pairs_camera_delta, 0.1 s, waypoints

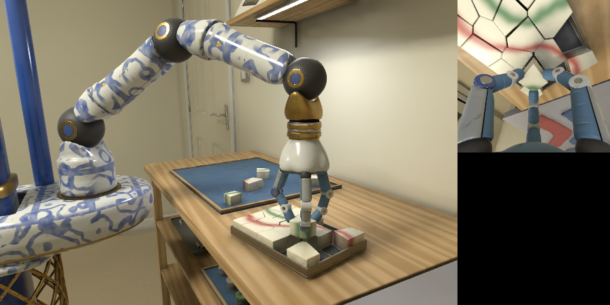R 138 122 594, 2 99 15, 79 7 -61, 35, tips 0 -25 146, 21 12 146, -23 13 146. Base. Camera 310, -4 -98 -19

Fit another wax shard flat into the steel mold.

position x=+0 y=+5 z=+1 grip=-15 thumb thumb_x=+0 thumb_y=+5 thumb_z=-2 index index_x=-7 index_y=-3 index_z=-2 middle middle_x=+7 middle_y=-4 middle_z=-3 | base forward=+1 left=+0 turn_left=+0.0
